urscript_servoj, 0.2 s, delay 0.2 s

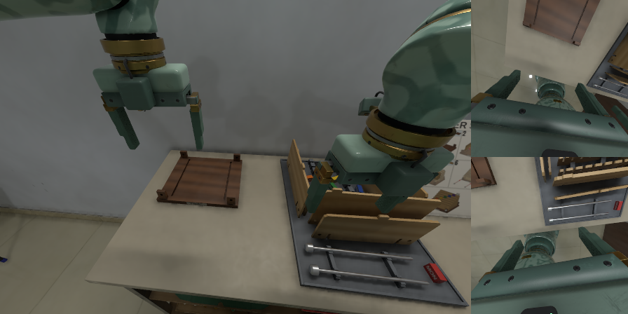R joints 119 49 -75 131 -111 129 -141, 368 -186 1030, 0 0 -100, 0 -100 0, 110. L joints 141 32 -98 102 163 -118 109, 455 126 1096, 0 0 -100, 0 -100 0, 110. Torso joints 216. Base. Head 0 39. Camera 207 0 1260, 78 0 -63, 0 -100 0
servoj([2.0845, 0.8617, -1.3080, 2.2778, -1.9338, 2.2594, -2.4632]) # right
rq_move(0) # right
servoj([2.4655, 0.5637, -1.7120, 1.7797, 2.8439, -2.0543, 1.8981]) # left
rq_move(0) # left
set_torso([0.216])
set_base([0.000, 0.000, 0.0000])
set_head([0.0018, 0.6808])

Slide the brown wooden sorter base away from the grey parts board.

servoj([2.0966, 0.9016, -1.3194, 2.2790, -1.9454, 2.2624, -2.5022]) # right
rq_move(93) # right
servoj([2.4339, 0.5630, -1.6896, 1.7954, 2.7999, -2.0442, 1.8570]) # left
rq_move(93) # left
